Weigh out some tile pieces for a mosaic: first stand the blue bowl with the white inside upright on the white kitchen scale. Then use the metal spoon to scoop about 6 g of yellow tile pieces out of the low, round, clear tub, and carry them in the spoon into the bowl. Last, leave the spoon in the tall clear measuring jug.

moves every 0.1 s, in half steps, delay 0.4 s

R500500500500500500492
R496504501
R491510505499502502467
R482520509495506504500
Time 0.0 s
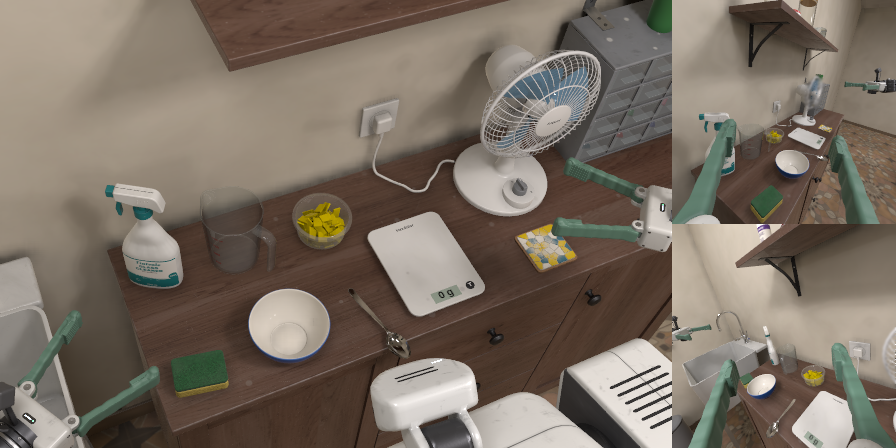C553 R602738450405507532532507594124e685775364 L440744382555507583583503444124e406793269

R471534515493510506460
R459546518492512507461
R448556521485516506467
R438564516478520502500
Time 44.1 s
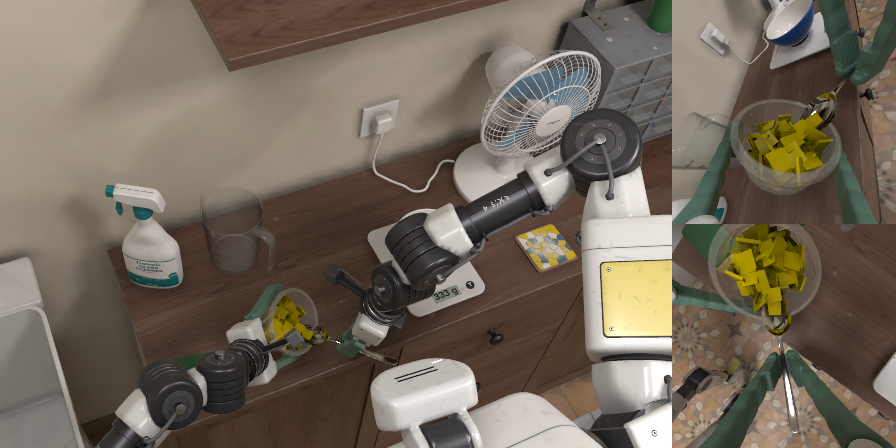C553 R524811419475596509534500594006e601696432 L497812432536556574535566433107e413786324

R499492502502500508500 L494502502496498485500
R498492501502500508500e514494498 L494504502495498483500
R492488502502500508500e510494497 L492506502492500479500
R487482504502500508500 L490504503491500476500
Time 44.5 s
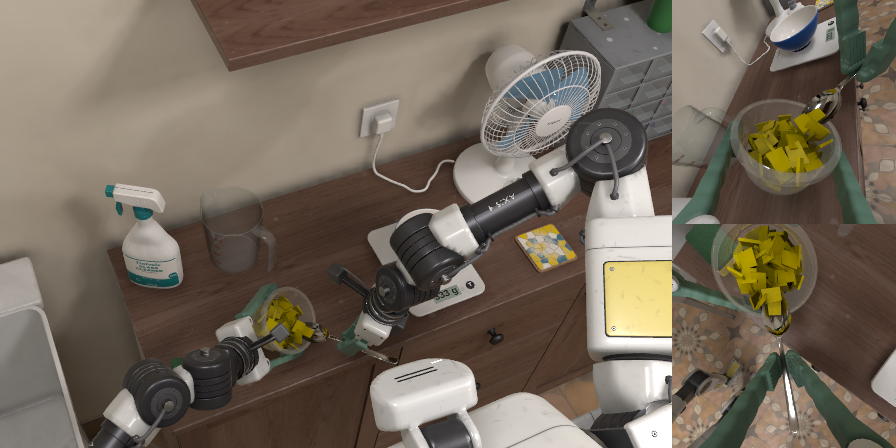C553 R524810419473596511534499594006e603695432 L495812432543555572542558431107e412786322

R481482506502500506500 L490506503491500476500
R477482507502500506500 L492506502491500476500
R479486506502500506500 L492504502494500479500
R483490505502500506500 L494502502496500485500
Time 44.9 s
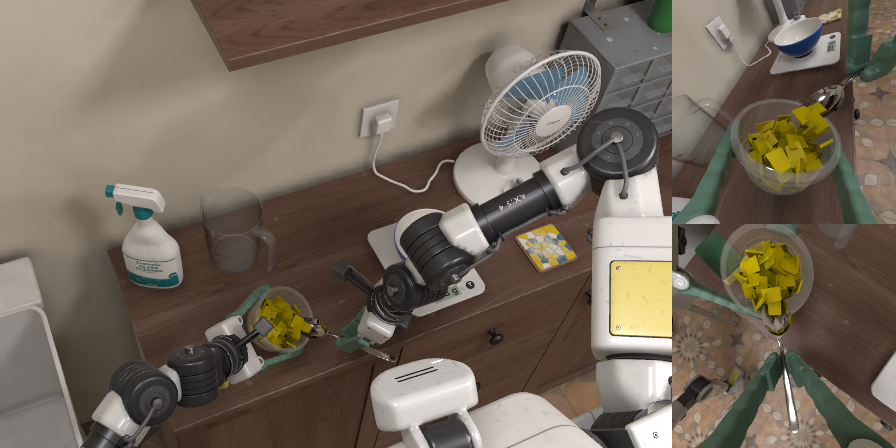C553 R522808420467594512534500594006e606695432 L494814433550552569550548428107e411787319

L498502501
R498498501
hold
hold
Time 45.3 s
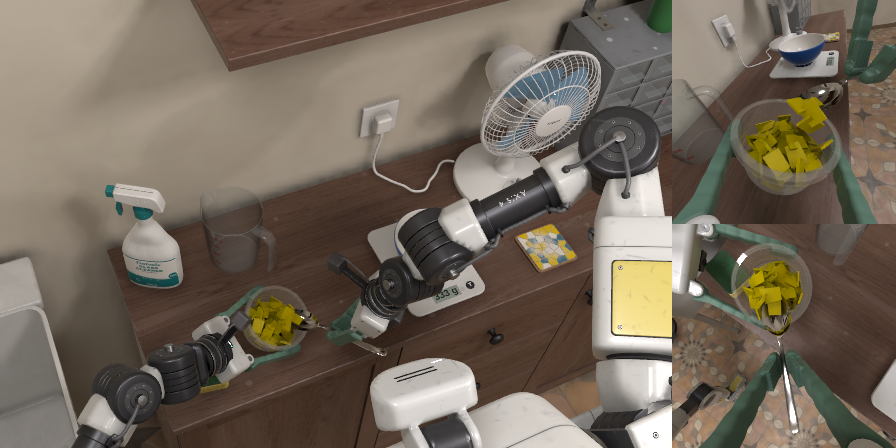C553 R518804421463592514534500594006e606694432 L492815434559546566557534425107e411788317

hold
hold
hold
Re506516505
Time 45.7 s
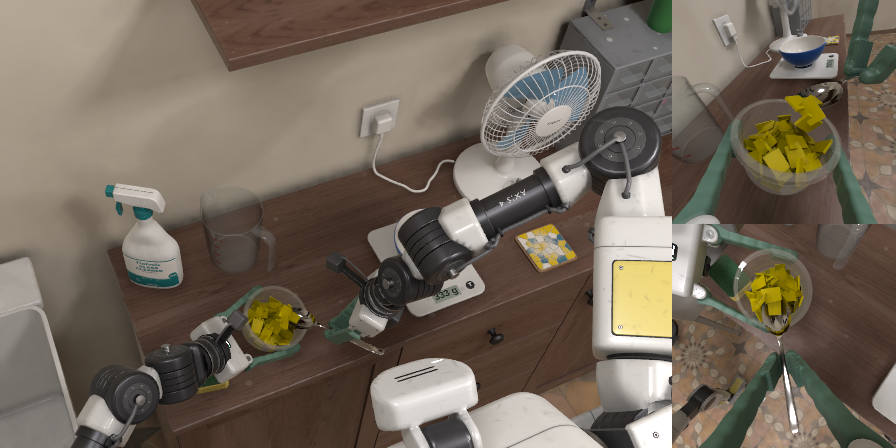C553 R517804422462592514534500594006e607694432 L492815434560546566558533425107e411789316

Re509528508
Re511532509
R499498502504500499500 L498498501499500498500
R497498503507500496500e482502501 L498498501497500497500
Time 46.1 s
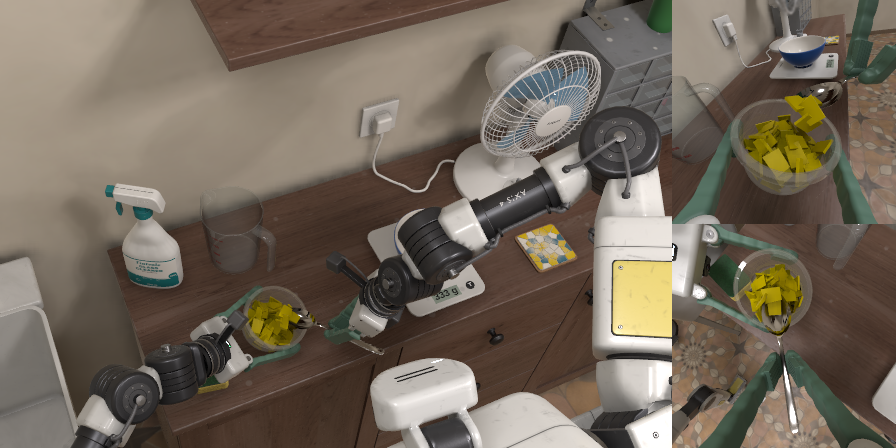C553 R517804422462592514534500594006e607694432 L492815434560546566558533425107e411789316

R493496504512500492500 L498500501497500497500
R492496507519500488500 L496500501496500495500
R490492509527500484500 L496502499497500490500
R488492510532500480500 L496502499497500490500
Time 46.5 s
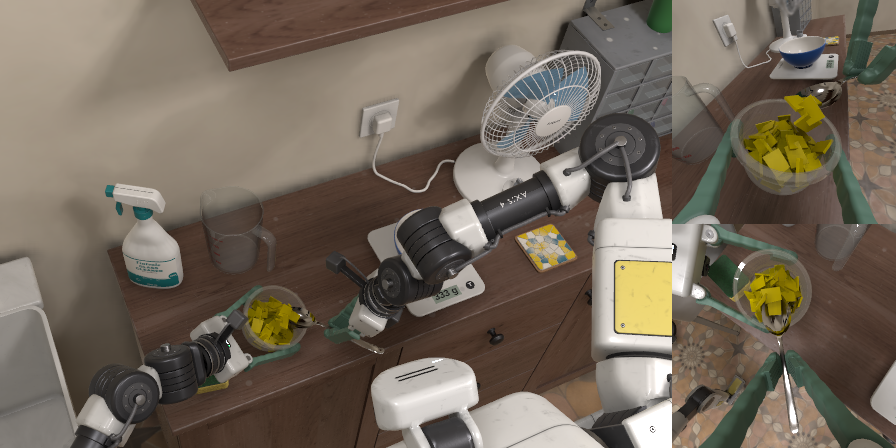C553 R517804422463592515534498594006e608699434 L492815434560546566558532425107e411789316

R486490510533500478500e378460460 L498504499497500490500
R487492512532500480500e376456444 L498502501495500489500
R489492512530500481500e385466442 L498504501495498491500
R490494509529498483500e401484447 L498502501498498492500
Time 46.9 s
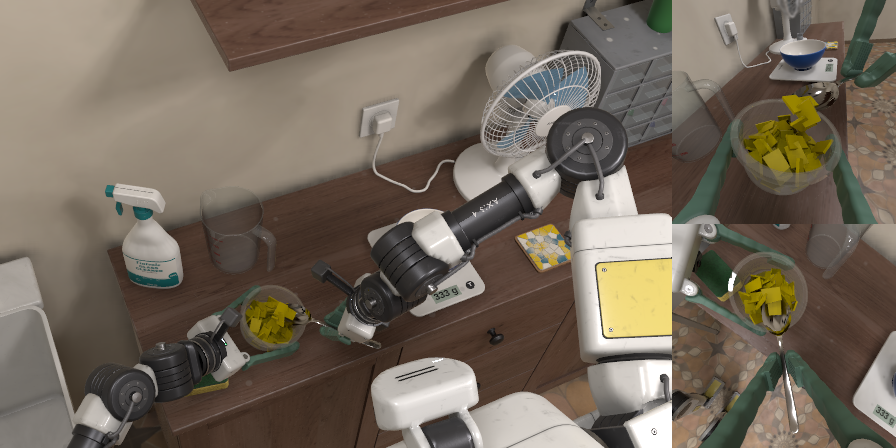C553 R515803424472591530533480592006e595695432 L491815434562544565560527424107e411789316

R492496507521498488500e429500462 L498500501498500492500
R493496506514500492500e454510478
R497498503508500493500e474512491 L501500502499500498500
L502502499
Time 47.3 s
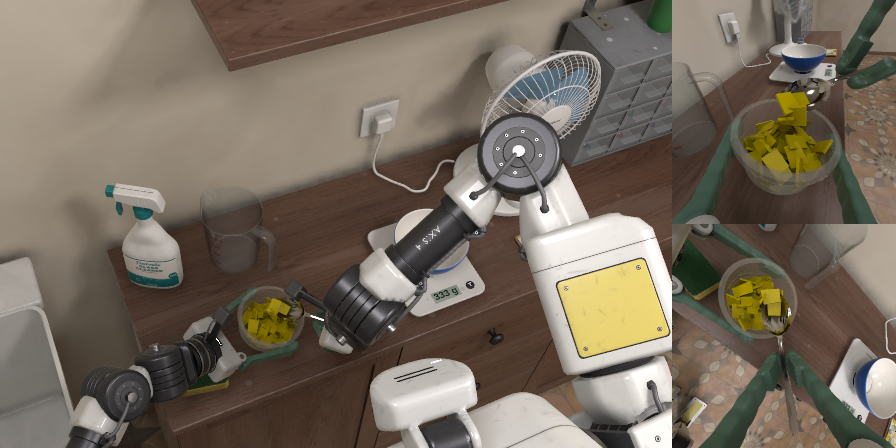C553 R512801426485585550528455585006e569687421 L491816434565541564562520424107e411790316

hold
hold
hold
hold
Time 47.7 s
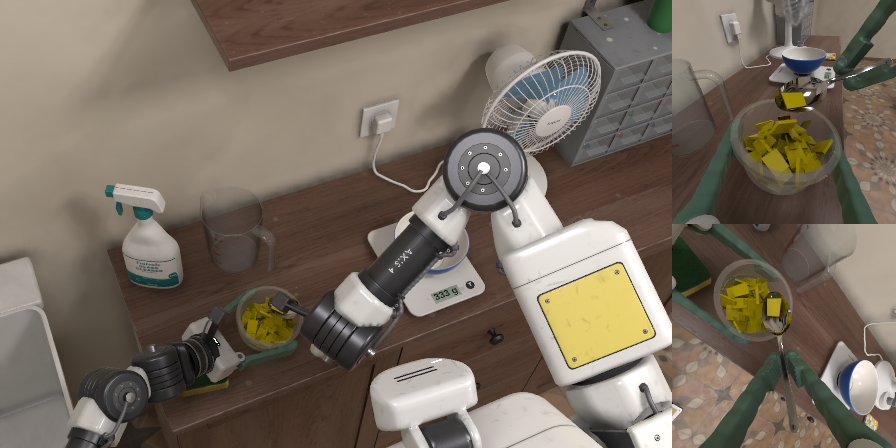C553 R511800427490581558524445580006e558688416 L491817434566540563562517424107e412790315

hold
L500498500
R505500496494500502500e516490506 L500498500501500502500
R511500495486500502500e534482511 L500498500501500504500
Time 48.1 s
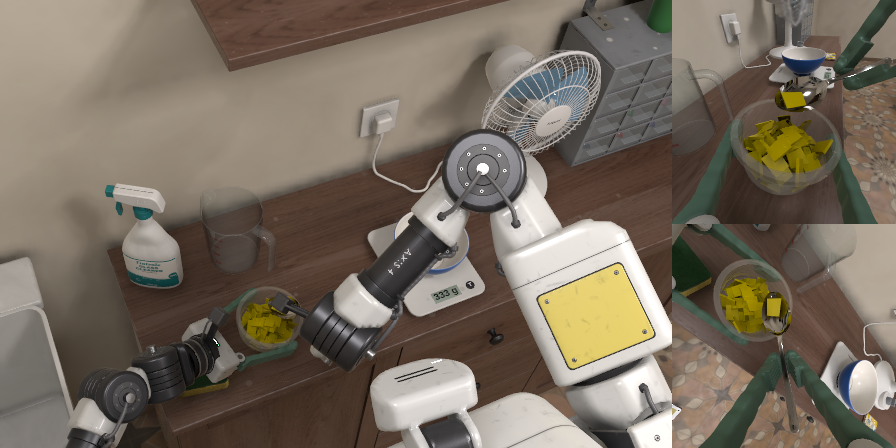C553 R511800427490581558524445580006e558688416 L491817434566540563562518424107e412790315

R516498491475502501500 L502496499502500506500
R521496486466504497500 L504496499505500509500
R523496485462506497500 L504494499505500511500
R523498485457508496500 L504494499503500512500
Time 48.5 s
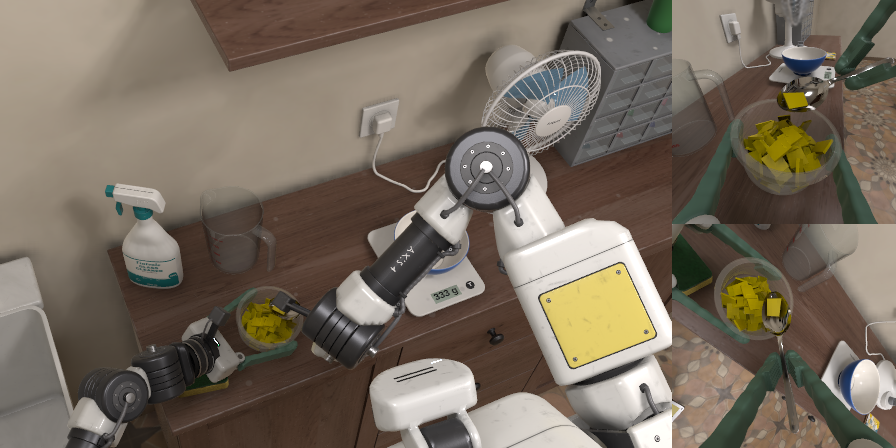C553 R512801427489582556524448582006e559688416 L491816434566540563562518424107e411790315

R522498483455510496500 L502494499504502513500
R518498484457510496500 L503496497504502513500
R514500490462510492500e531512514 L503496497506500513500
R508502491468508490500 L504494499505500511500
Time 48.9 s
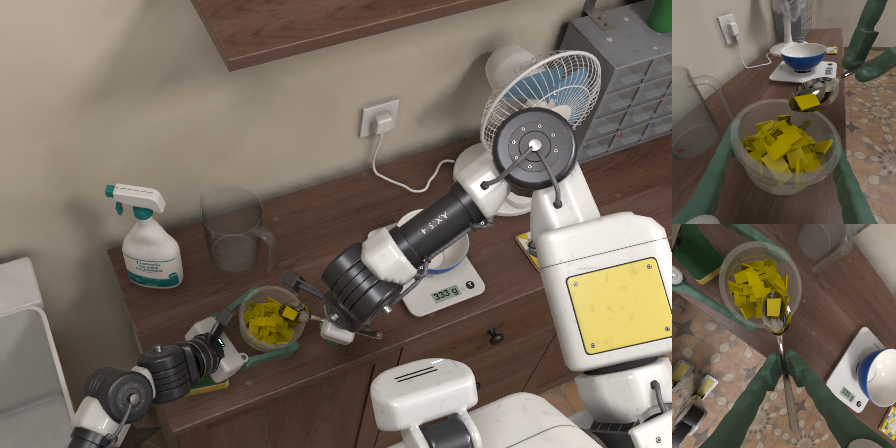C553 R517800424493594534527469591006e573686423 L491816434563543565561525424107e411790316

R500502494474508489500 L501494498503500510500
R496502499479508485500 L502496499503500510500
R490504503481508485500 L504496499505500509500e505504503
R486508502483506486500 L503496497505500509500
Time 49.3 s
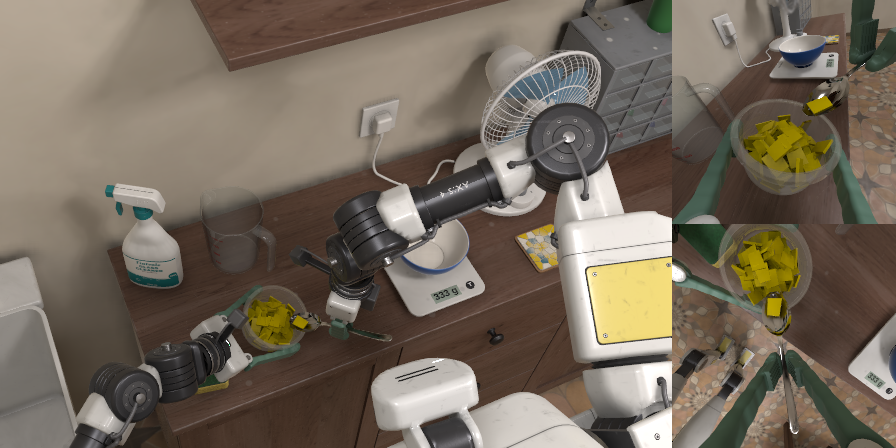C553 R520800421499600504533497594006e586689428 L492815434559547566557534425107e410788317

R490508501489504491500 L503496497503500510500
R496508499493504498500 L504496499503500512500
R505512496500502506500 L508494498506500513500
R512516497504500515500 L508494498506500515500
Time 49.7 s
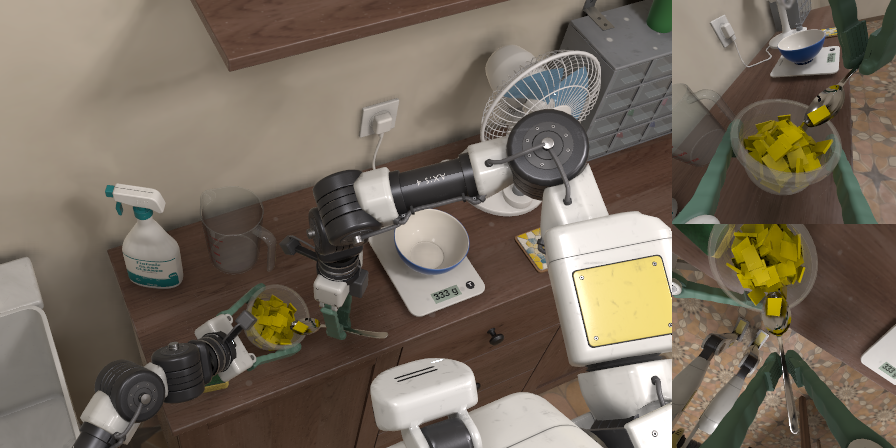C553 R519801421508599487539509592006e580692428 L493814434555549567555540426107e411788318

R513518496509500523500 L508492498506500519500
R512518497509500524500 L508494498506500521500
R511518495507500525500 L508496498507500519500
R509518495507500523500 L507496496507500517500
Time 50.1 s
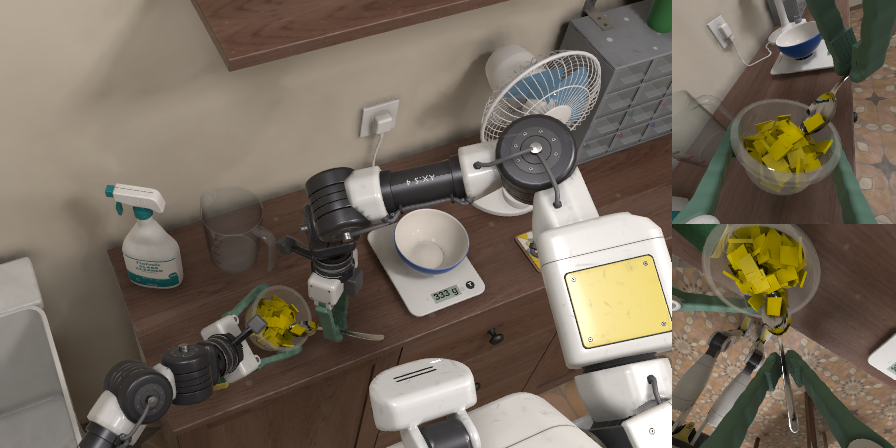C553 R518803420508598484540512591006e578695428 L494813433550551569551547428107e411788319

R505514496506500519500 L505496496504500513500
R504508499504500513500 L504496499503500510500
hold
hold
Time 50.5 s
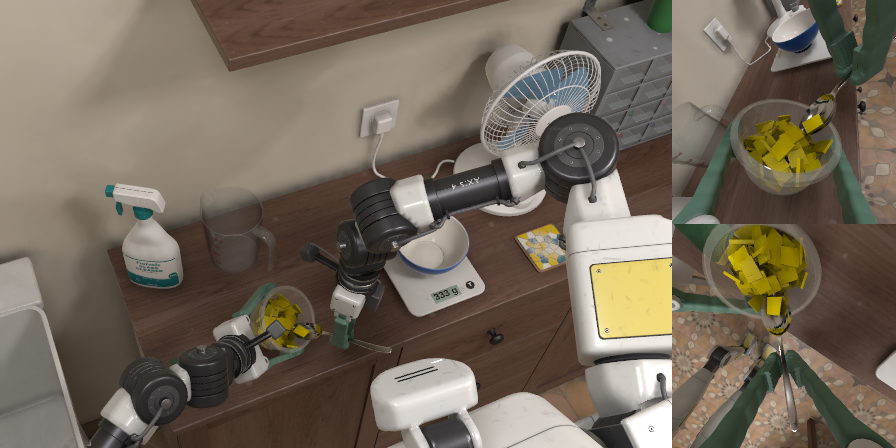C553 R521807420490599490538513591006e593698433 L495812433543555572543558431107e412787321

hold
hold
hold
hold
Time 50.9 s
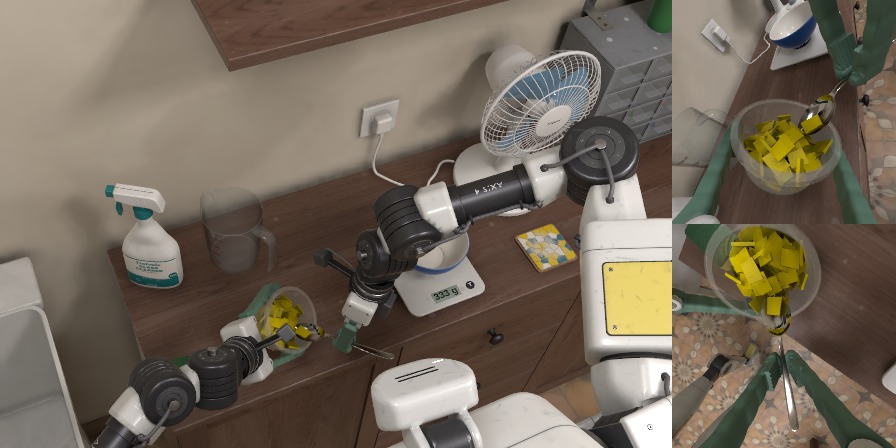C553 R522809419482598492537514592006e602701434 L496812432539556573539562432107e412786323

hold
hold
hold
hold
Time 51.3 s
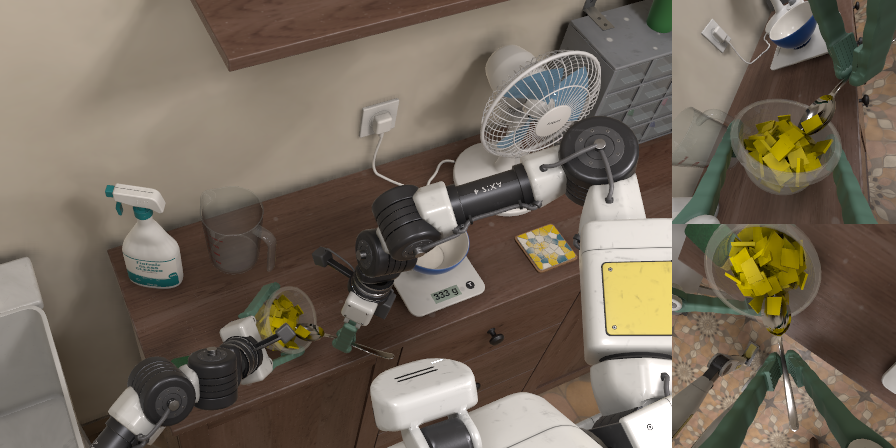C553 R522809419482598492537514592006e602701434 L496812432539556573539561432107e412786323

hold
hold
hold
hold
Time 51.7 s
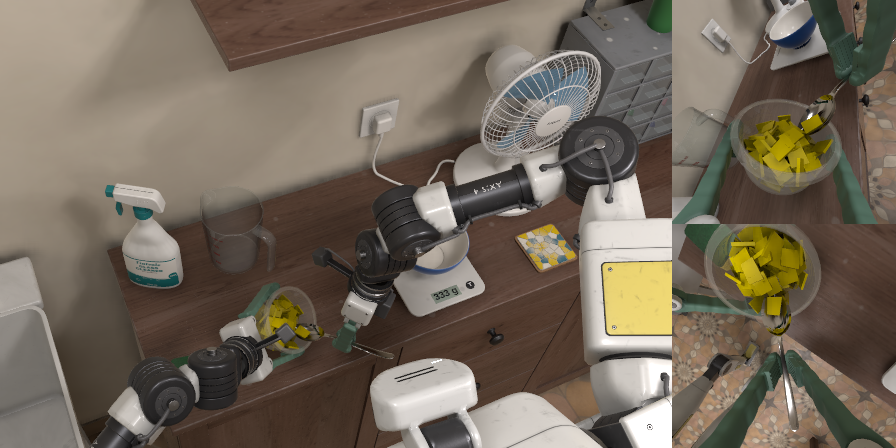C553 R522809419482598492537514592006e602701434 L496812432539556573540561432107e412786323

hold
hold
hold
hold
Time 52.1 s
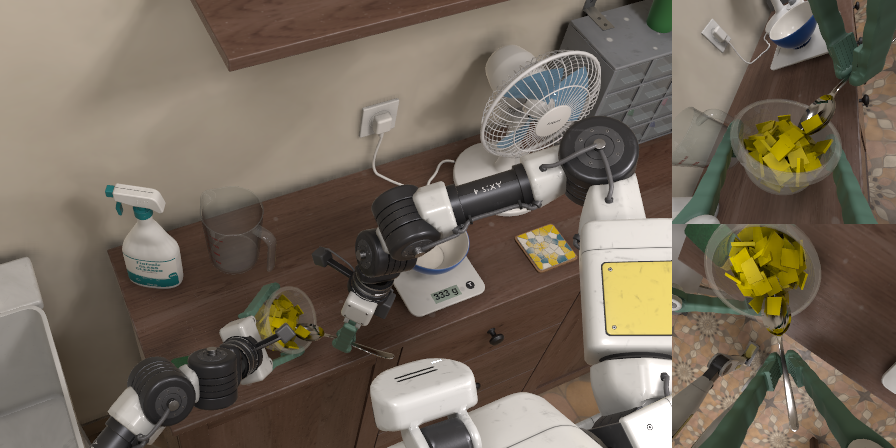C553 R522809419482598492537514592006e602701434 L496812432539556573540561432107e412786323

hold
hold
hold
hold
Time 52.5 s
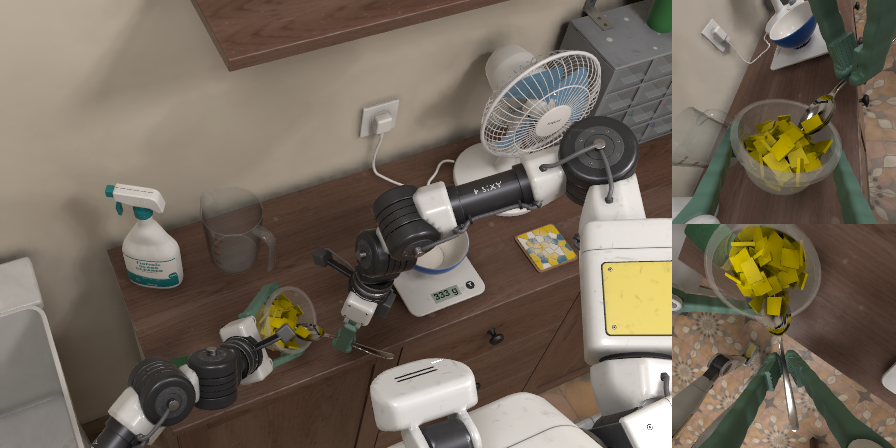C553 R522809419482598492537514592006e602701434 L496812432539556573540561432107e412786323

hold
hold
hold
hold
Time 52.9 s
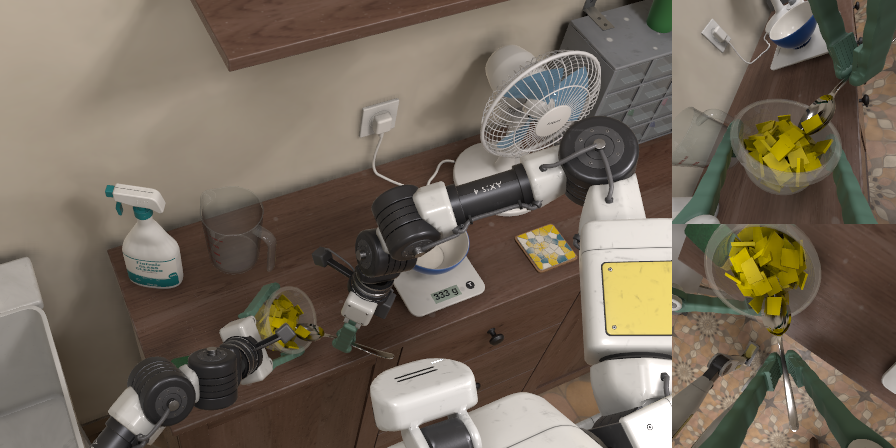C553 R522809419482598492537514592006e602701434 L496812432539556573540561432107e412786323

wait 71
R500504500501500504500 L499500498502500501500
R500506500505500509500 L501500498503502503500
R502510499506500515500 L502500499502502506500
R501512502508500521500 L504498499502500506500
R501514502507500525500 L504498499502500508500
R501514502508500527500e563530501 L504496499502500508500
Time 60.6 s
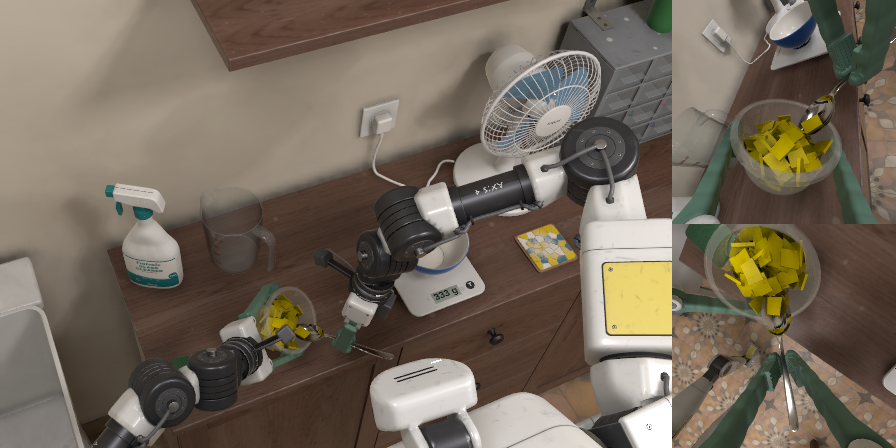C553 R522809419481598493537514592006e602702434 L496812432539555574539562432107e412787322

R499514502509500524500e556532500 L502496499504500507500
R499512502509500523500e554534499 L503498497504500505500
R499508502507500517500e541530497 L501498498501500504500
R501506502503500512500 L502500499501500502500
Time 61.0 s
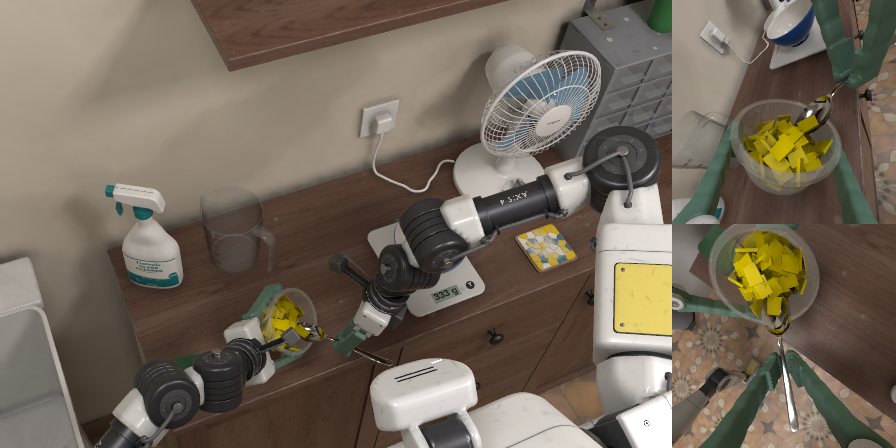C553 R522812420466594499535514593006e612707435 L496812432536556574535565433107e413786323

R500502500 L500498500501500502500
hold
hold
hold
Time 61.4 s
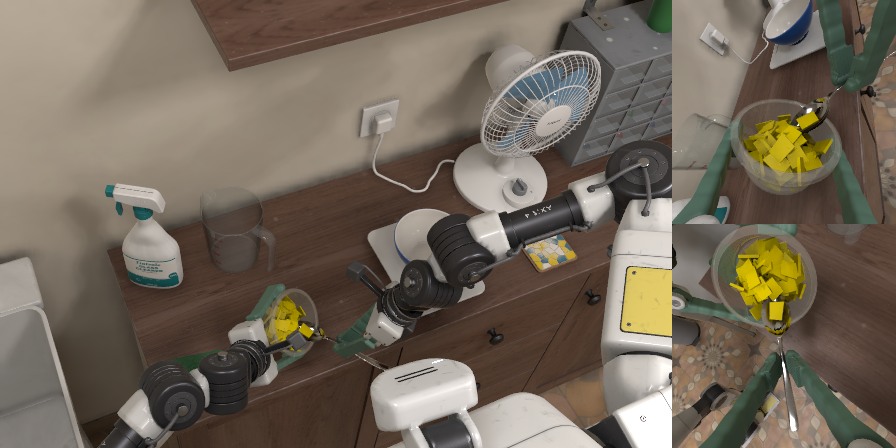C553 R521815420453588504533513594006e623714435 L497812432534556575533568434107e413786324

hold
hold
hold
hold
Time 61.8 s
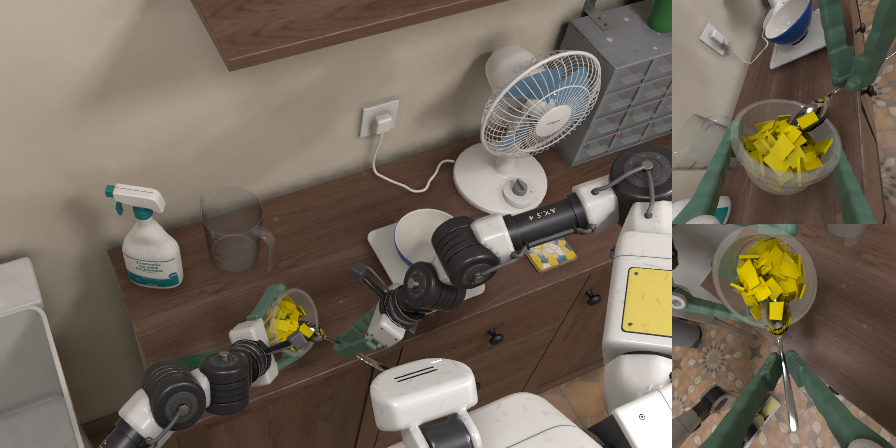C553 R521815420451587504532514594006e625715435 L497812432534556575532568434107e413786324

hold
hold
hold
R499502502503498503500 L500500500
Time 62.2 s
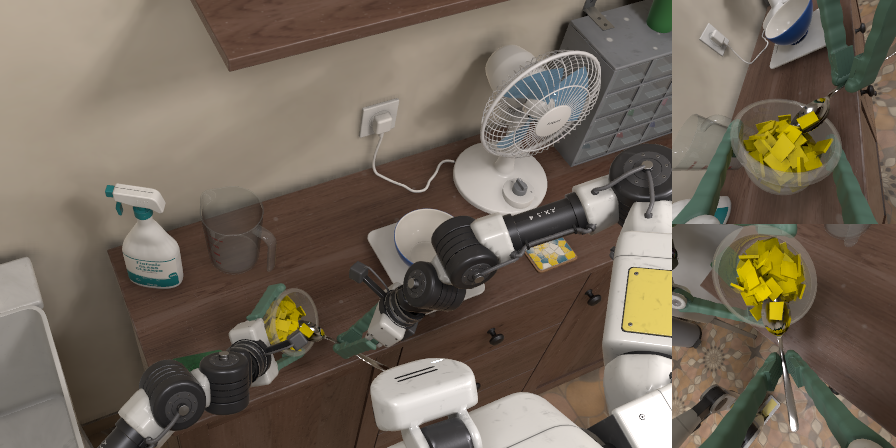C553 R521815420451587504532514594006e625715435 L497812432534556575532568434107e413786324

R497504503504498507500 L500500500500498500500
R497506503504500513500 L500500500501498502500
R495508504505500517500
R495508506507500519500 L502498499501500502500
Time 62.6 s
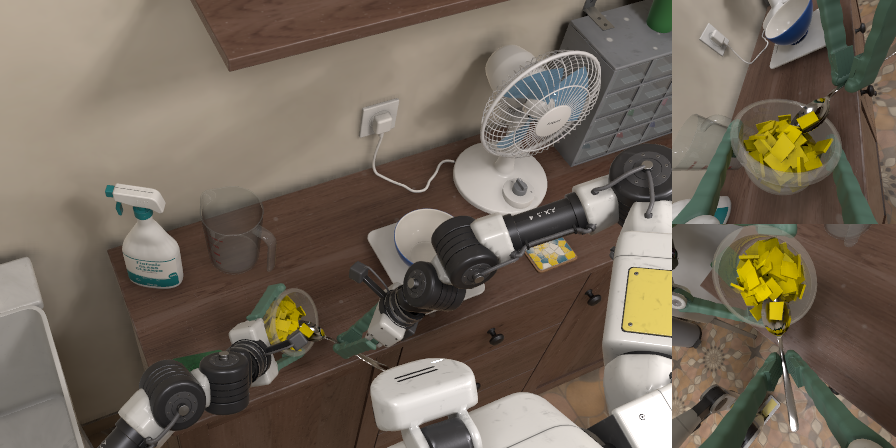C553 R521815420451587504532514594006e625715435 L497812432534556575532568434107e413786324

R495508504508500521500 L502498499501500504500
R493508504506500521500
R495506506506500519500 L500498500501500502500
R497504505506500513500 L500498500
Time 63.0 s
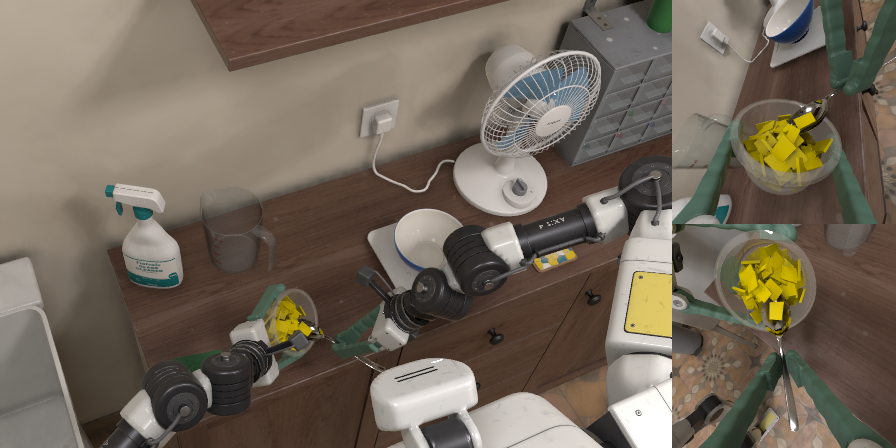C553 R520816421443582507530513594006e630720434 L497812432533557576532569435107e413787324

R497502503503500510500
R497500503502500506500
R500500500
hold
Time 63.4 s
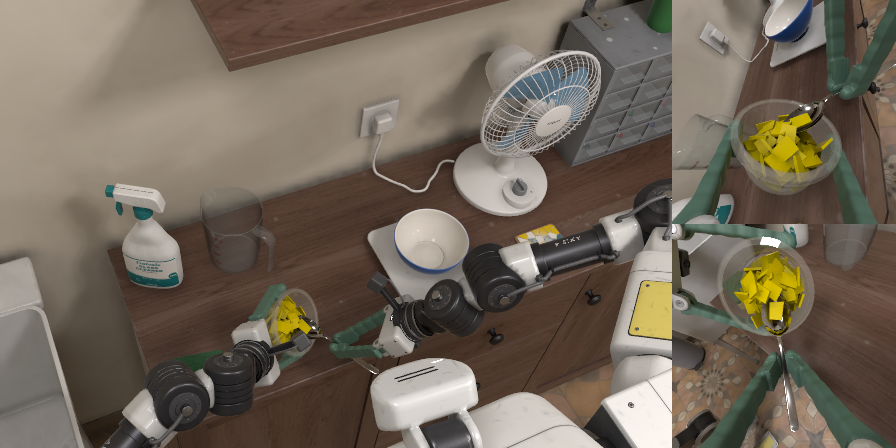C553 R519818422432573511529512595006e639729431 L497812432532557576531569435107e414786325

R500500500
hold
hold
hold
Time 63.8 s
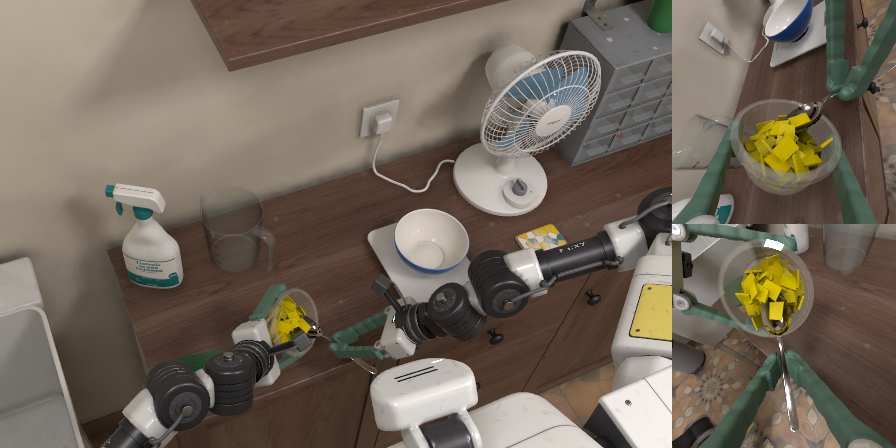C553 R519818423430570512528512595006e642732430 L497812432532557576531569435107e414786325

hold
hold
hold
hold
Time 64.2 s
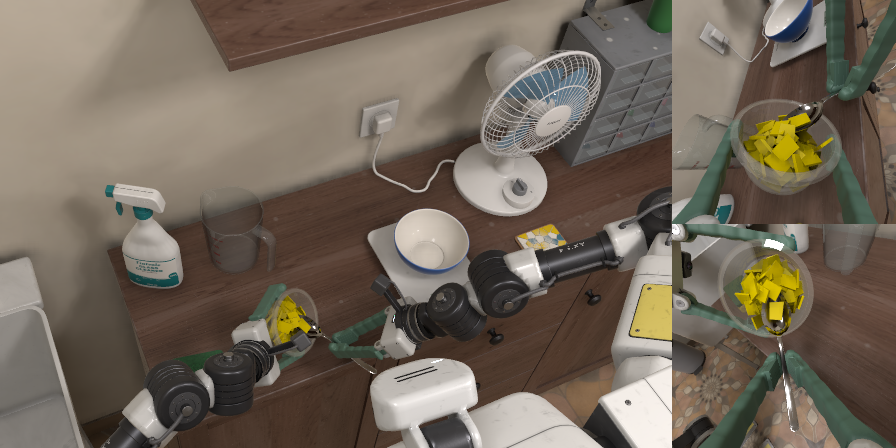C553 R519818423430570512528512595006e642732430 L497812432532557576531569435107e414786325

hold
hold
hold
hold
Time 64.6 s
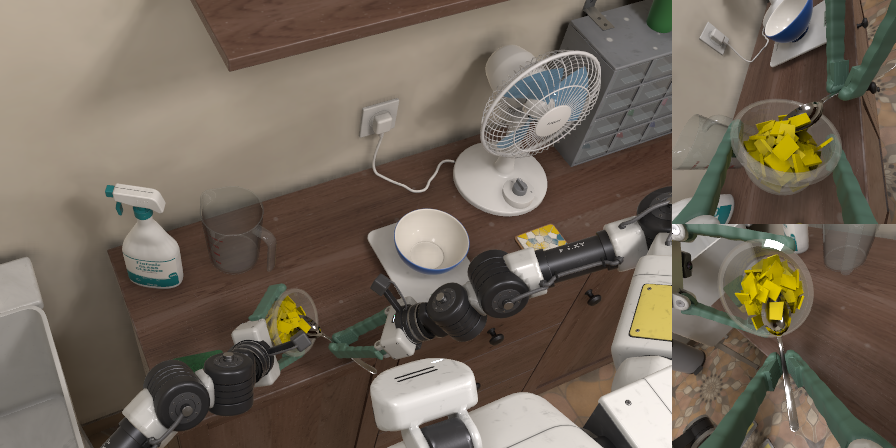C553 R519818423430570512528512595006e642732430 L497812432532557576531569435107e414786325

hold
hold
hold
hold
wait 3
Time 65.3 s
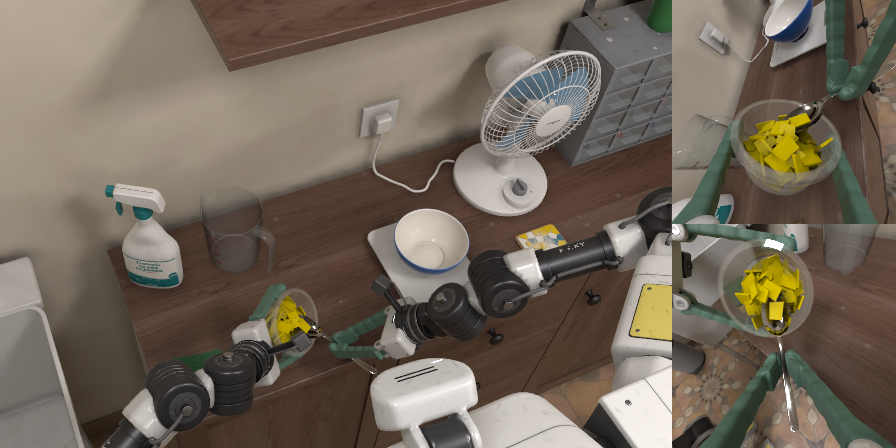C553 R519818423430570512528512595006e642732430 L497812432532557576531569435107e414786325

hold
hold
hold
hold
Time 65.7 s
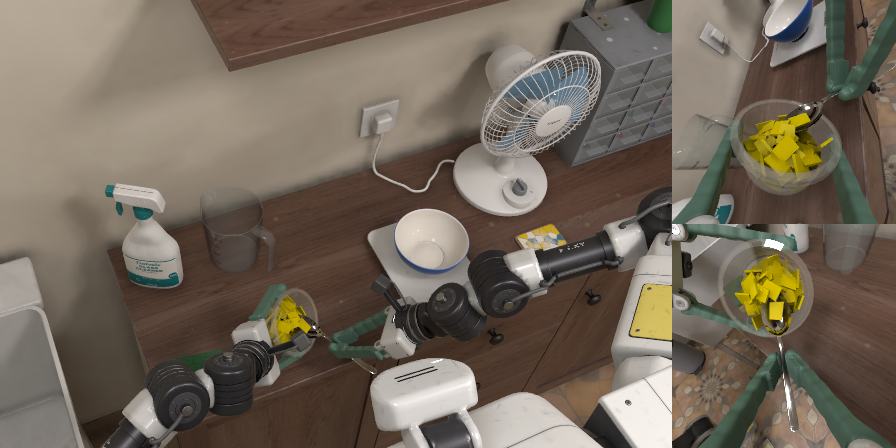C553 R519818423430570512528512595006e642732430 L497812432532557576531569435107e414786325

hold
hold
hold
hold
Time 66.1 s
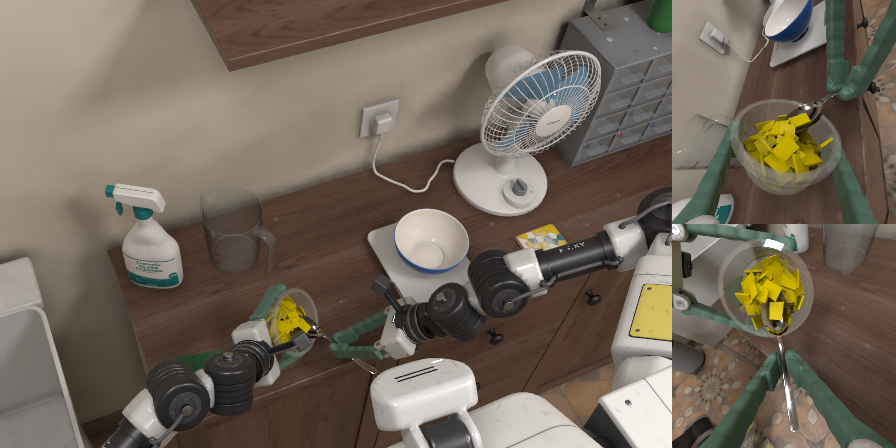C553 R519818423430570512528512595006e642732430 L497812432532557576531569435107e414786325

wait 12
R500498500499500502500 L502496499
R498494501499500504500 L502492499
R498492499499498511500 L502488499499502498500
R496490499498498515500 L500486500499502496500
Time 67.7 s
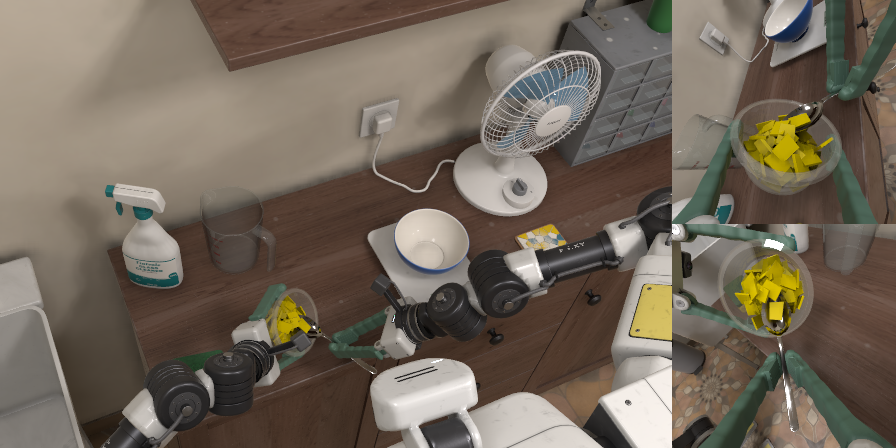C553 R519818423430570512528512595006e642732430 L497812432532557576531569435107e414786325

R494488502499496517500 L498484501498500494500
R493484504499496519500 L496482501498500492500
R492484502501496518500 L496482499498500492500
R495484504501498516500e516506491 L496482501498500492500
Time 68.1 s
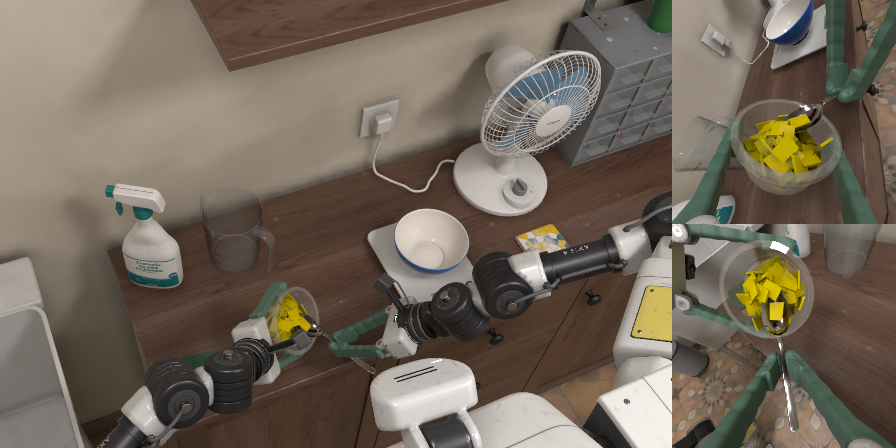C553 R518817423426567510527515595006e644733429 L497810432533557575531569435107e414786325

R492482502501498512500e509502495 L496486501497500490500
R490480503501498510500 L494488502495500489500
R490480503500498508500 L492488502494500485500
R488478503500498508500 L492486502495498483500
